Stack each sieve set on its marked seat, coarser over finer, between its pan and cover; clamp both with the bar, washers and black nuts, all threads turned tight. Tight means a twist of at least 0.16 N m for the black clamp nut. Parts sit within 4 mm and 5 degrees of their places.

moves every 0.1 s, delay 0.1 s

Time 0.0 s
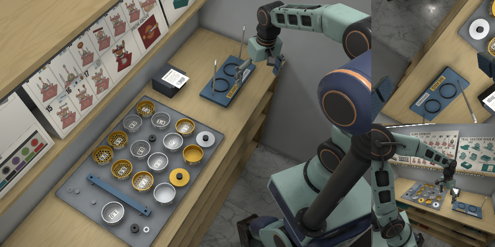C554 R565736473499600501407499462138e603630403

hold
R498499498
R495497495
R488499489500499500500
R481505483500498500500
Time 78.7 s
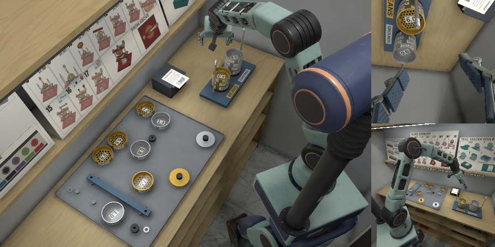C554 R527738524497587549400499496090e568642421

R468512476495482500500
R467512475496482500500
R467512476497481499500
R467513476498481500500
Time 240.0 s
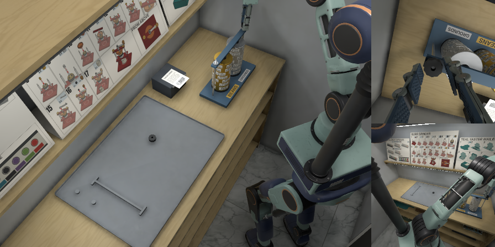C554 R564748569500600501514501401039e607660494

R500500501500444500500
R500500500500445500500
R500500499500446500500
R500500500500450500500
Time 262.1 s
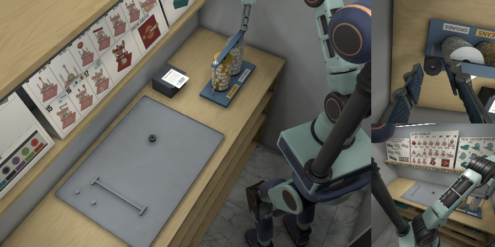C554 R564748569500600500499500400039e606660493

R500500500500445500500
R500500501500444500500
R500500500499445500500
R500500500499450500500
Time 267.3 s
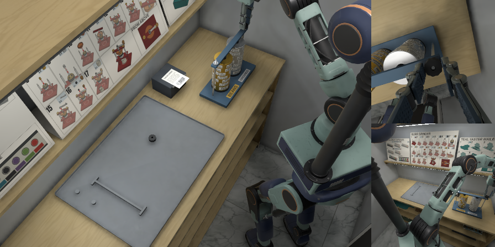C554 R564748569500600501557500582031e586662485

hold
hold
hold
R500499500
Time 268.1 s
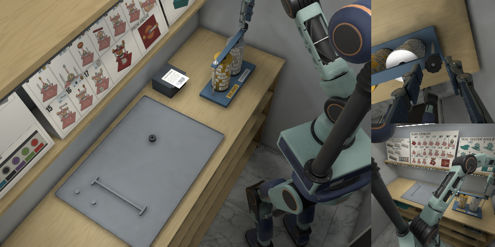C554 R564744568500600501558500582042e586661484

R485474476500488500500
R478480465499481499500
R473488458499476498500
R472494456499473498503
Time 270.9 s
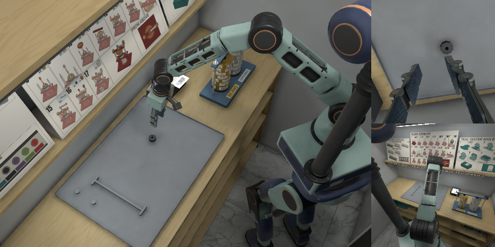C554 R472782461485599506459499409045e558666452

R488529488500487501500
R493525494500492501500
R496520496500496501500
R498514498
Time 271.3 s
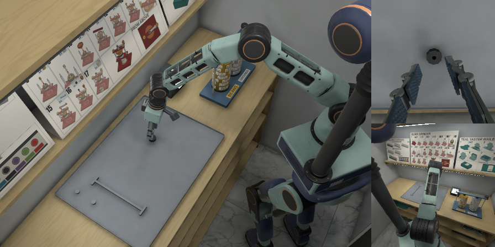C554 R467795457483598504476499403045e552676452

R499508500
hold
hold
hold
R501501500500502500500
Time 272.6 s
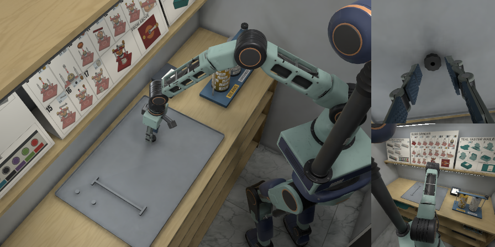C554 R466800456483598507458499409045e549680449

R500503499500509500500
R500504500500507500500
R500504500500506500500
R500506500
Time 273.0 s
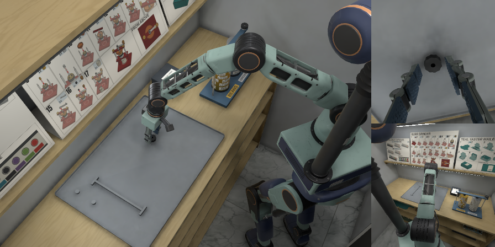C554 R466801456484598509447499415045e548681446

R500507499
R501506500
hold
R500501500
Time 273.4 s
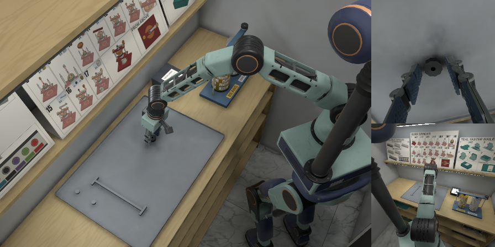C554 R466804456485598509444499417045e547682445

hold
R500500500500500500481
hold
hold
hold
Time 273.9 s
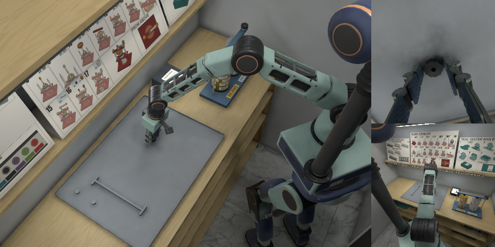C554 R467804456485598509444499417034e547682445

hold
hold
R500500500500500500494
hold
hold
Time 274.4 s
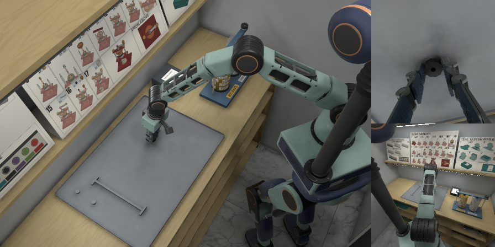C554 R467804456485598509444499417031e547682445

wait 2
R500493501
R502486502
R508480507
R515477514500498500500
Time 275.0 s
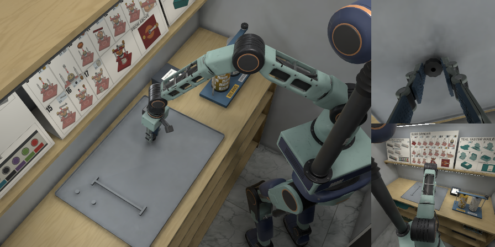C554 R467801456484598509444499417031e548680446

R522472520500494500500
R527469524500491499500
R530468526500488499500
R532468528500486499500
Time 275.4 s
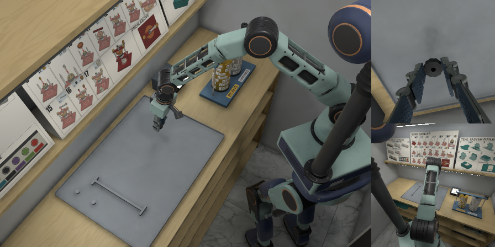C554 R476789464483598508451499413031e557668451

R532468529499485499500
R532468529499484499500
R532468529500483499500
R532468529500482500500
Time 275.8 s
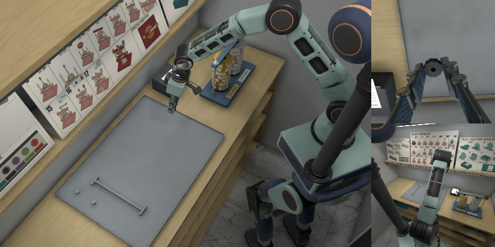C554 R489775477482598505472499404031e572656461

R533469529500482499500
R533469529500482499500
R532469529499483499500
R532470529499484499500
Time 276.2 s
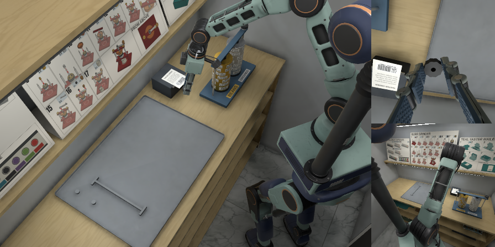C554 R504761490481598501499501400031e589647468

R532471529500484500500
R531471528500486500500
R529474525500488500500
R525478523500491499500
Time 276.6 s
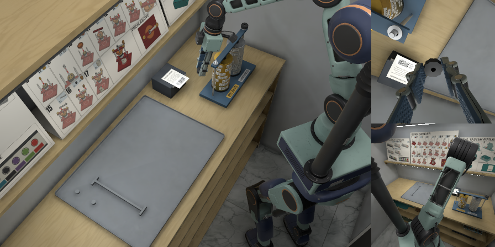C554 R518748502482598496522500402031e602643471

R521483520500494499500
R517487516500496500500
R513493512
R510498508
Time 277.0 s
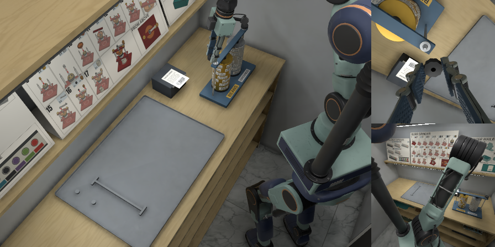C554 R527740511483598495532500405031e609641471

R504500505
R501500502
hold
hold
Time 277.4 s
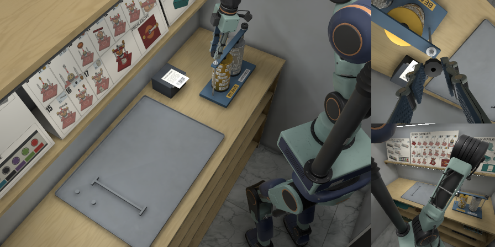C554 R530739514483598495532500405031e610641472

hold
R502504501
R505507501
R505508501
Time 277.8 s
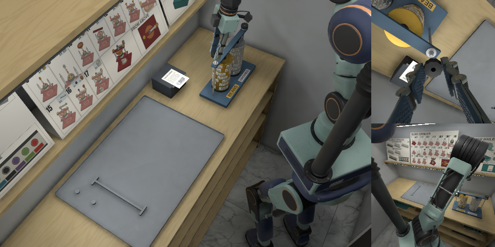C554 R530741514483598495532500405031e610641472

R504508501
R502508501
R500506500
R500505500
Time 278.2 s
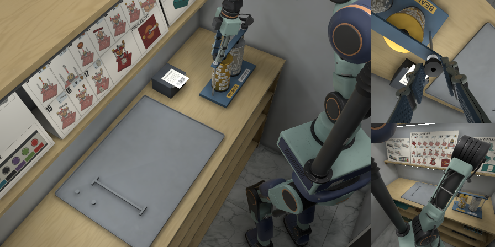C554 R532744514483598495532500405031e611642473

R500504500
R500504500
R500504500
R500504500
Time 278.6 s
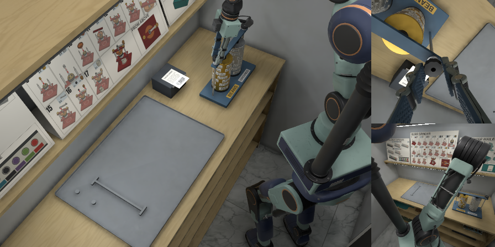C554 R532746514483598495532500405031e611642473

R500505500
R500504500
R500503500
hold
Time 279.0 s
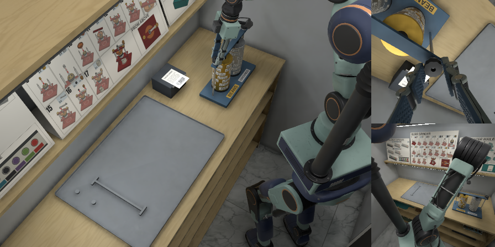C554 R532748514483598495532501405031e610643474

hold
R500502500500500500510
R500502500500500500509
hold
hold
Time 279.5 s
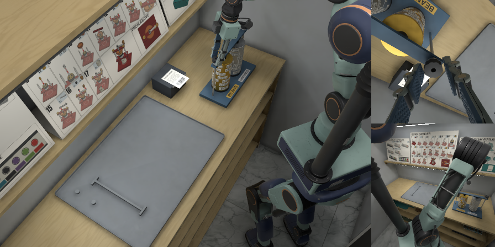C554 R532748514483598495532501405040e610643474

R500499499501500497500
R499499500502500493500
R497499500503500490500
R498500500504500489500
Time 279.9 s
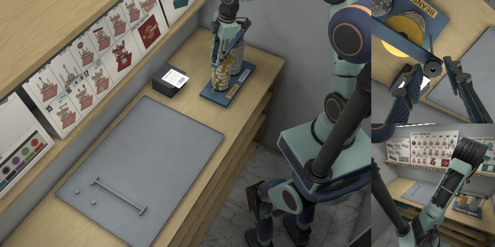C554 R531748514489599497532500405040e608643474

R499500499503500492500
R499500499502500496500
hold
hold
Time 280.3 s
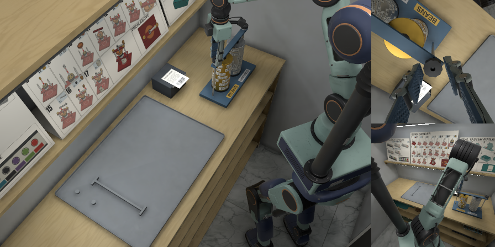C554 R531748514499600501532501405040e602645473

hold
R500500500500500500486
hold
hold
hold
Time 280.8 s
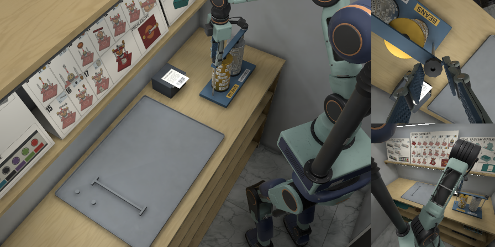C554 R531748514499600501532501405031e602645473

hold
R500500500500500500494
hold
R500501500
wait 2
R500501500500516500500
R500501500500533500500
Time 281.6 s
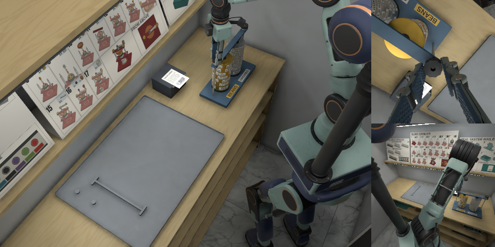C554 R531748514499600501532501405031e602645473

R500501500500545500500
R500501500500552500500
R500501500500555500500
R500501500500556500500
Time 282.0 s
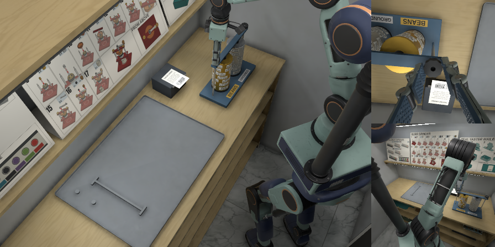C554 R531748514499600501471500404031e599644470

R500501500500555500500
R500501500500555500500
R500501500500556500500e494499495
R500501500500556500500
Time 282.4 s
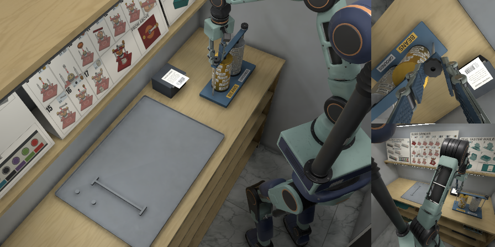C554 R531748514499600501410500457031e595643466

R500501500500556500500
R500501500500555500500
R500501500500556500500
R500501500500555500500
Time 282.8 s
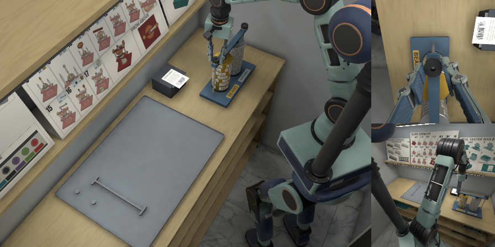C554 R531748514499600500408499540031e592642463

R500501500501556500500
R500501500501556500500
R500501500500556500500
R500500500500554500500
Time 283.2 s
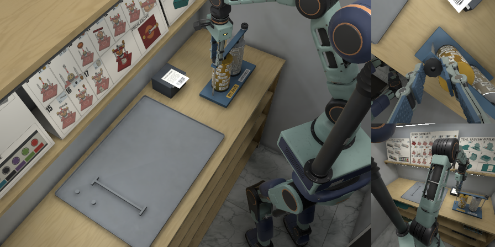C554 R531748514499600500468499595031e589642459

R500500500501548500500
R500500500501539500500
R500500501500523500500
R500500501500508500500
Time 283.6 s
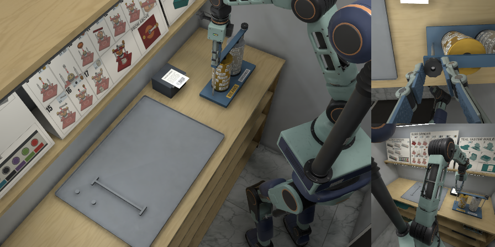C554 R531748514499600500538500593031e586643455

hold
hold
R500500500500500500510
R500500500500500500508
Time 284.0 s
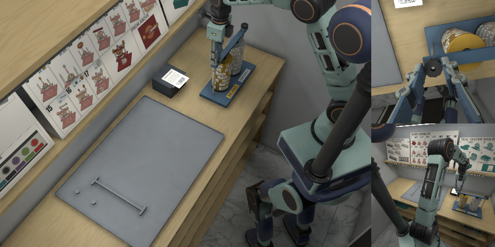C554 R531748514499600500544500590031e586643455

hold
hold
R500500500500490500500
R500500500500474500500
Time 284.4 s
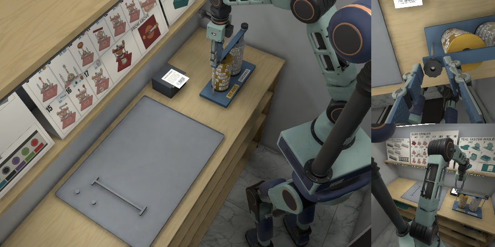C554 R531748514499600500543500590039e586643455

R501500501500459500500
R500500500500450500500
R500500500500446500500
R500500500500445500500
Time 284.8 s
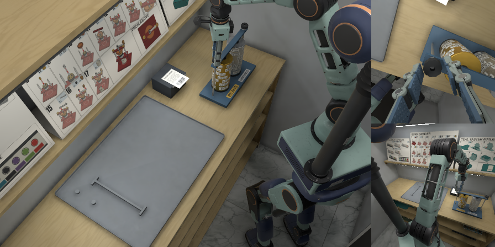C554 R531748514499600500481500598039e588643458

R500500500500444500500
R500500500500444500500
R500501500500444500500
R500501500499445500500
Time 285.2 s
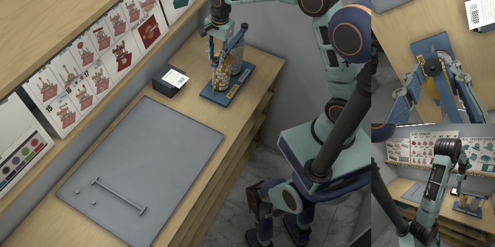C554 R531748514499600501414499551039e591642461

R500500499499444499500
R500500500500444500500
R500500500500444500500
R500500500500444500500e510502512
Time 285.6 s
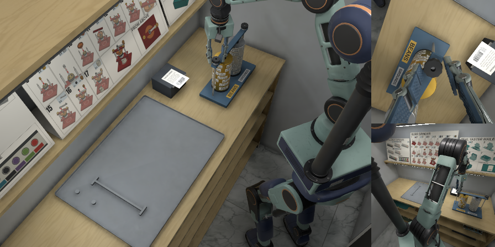C554 R531748514499600500405499470039e594643465

R500500500500445500500
R500500500499445500500
R500500500499444500500
R500501500500444500500
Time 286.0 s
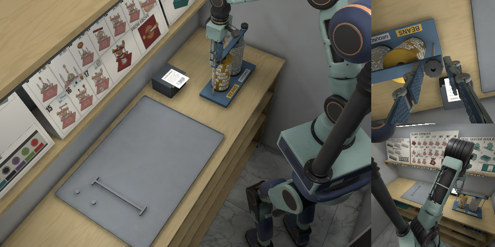C554 R531748514499600500458500409039e598643469

R500500500500444500500
R500500500500445500500
R500500500500445500500
R500500500500444500500
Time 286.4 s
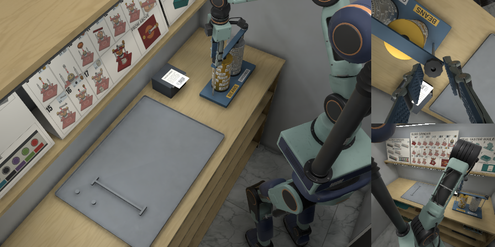C554 R531748514499600501539501408039e602645474

R500500500500444500500
R500500500500445500500
R500501499499445500500
R500500499500445500500
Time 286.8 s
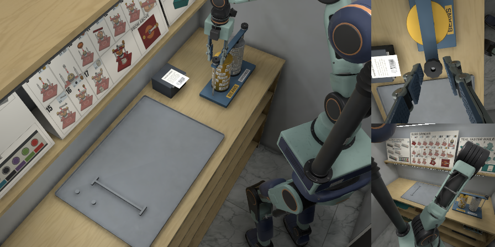C554 R531748514499600501595501468039e605647479

R500500500500447500500
R500500500500453500500
R499501501500466500500e507508512
R499500500500485500500
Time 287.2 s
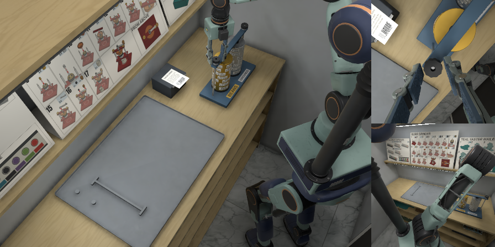C554 R531748514499600501592500540039e609650484

R500500500
R500500499500500500500
R500500500500500500487
hold
hold
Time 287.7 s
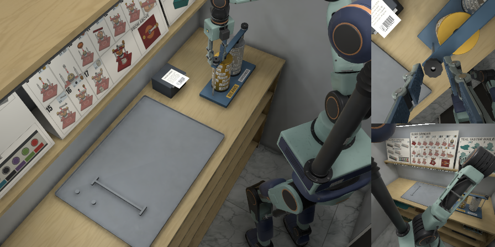C554 R531748514500600501588500547038e610651486

hold
hold
R500500500500500500495
R500500500500510500500
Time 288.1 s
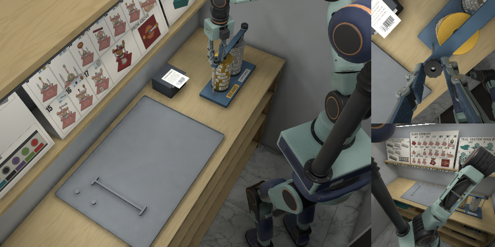C554 R531748514500600501589500547030e610651486

R500500500500528500500
R500500500500543500500
R500500500500552500500
R500500500500555500500
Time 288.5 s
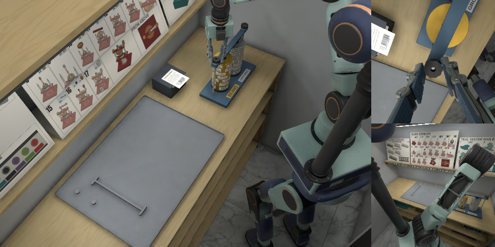C554 R531748514499600500600501501030e608649483

R500500500500555500500
R500500500500555500500
R500500500500556500500
R500500500500555500500
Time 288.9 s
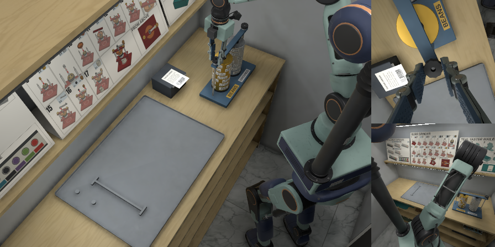C554 R531748514499600500568501426030e604646477

R500500500500555500500
R500500500500556500500
R500500500500556499500
R500500500500555499500
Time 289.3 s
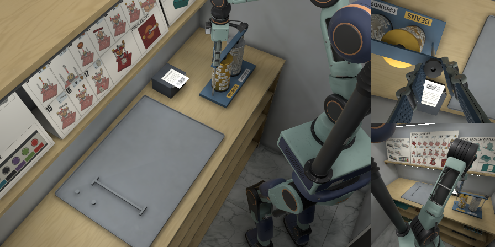C554 R531748514499600500491500400030e600644472

R500500500501555500500
R500499500501555500500
R500499500500555500500
R500499501500556500500
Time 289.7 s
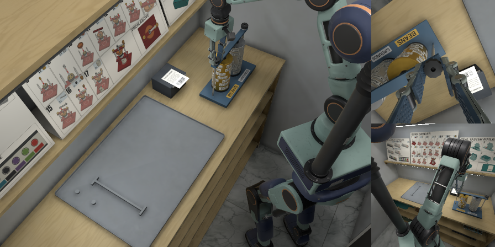C554 R531748514499600500420499440030e597643467

R500499501501556500500
R500499501501556500500e494500493
R500499501500555500500
R500499501500555500500
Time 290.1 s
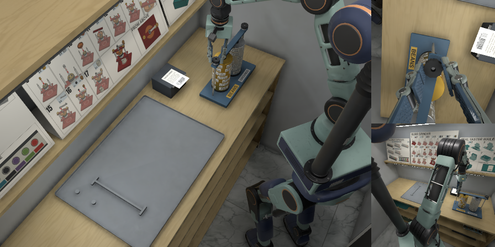C554 R531748514499600500402499519030e593643464

R501499501501556499500
R501499501501556499500
R501499501500556500500
R501499501500556500500
